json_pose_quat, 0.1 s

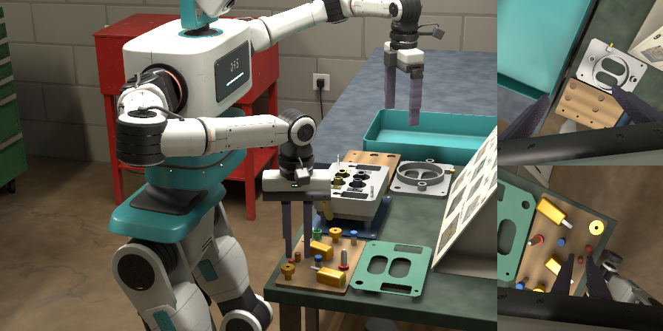R 390 -296 33, 0 0 -100, -96 -30 0, 24. L 483 261 148, 0 0 -100, 59 -81 0, 128. Base. Camera 826 -1628 794, -34 86 -38, 93 36 -4
{"right": {"position": [0.390, -0.296, 0.033], "rotation": [0.001, -0.805, 0.593, -0.001], "gripper": 0.024}, "left": {"position": [0.483, 0.261, 0.148], "rotation": [0.000, 0.951, 0.308, -0.001], "gripper": 0.128}, "base": [0.000, 0.000, 0.000]}

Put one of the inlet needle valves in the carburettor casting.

{"right": {"rotation": [0.002, -0.805, 0.593, -0.001], "gripper": 0.000}}
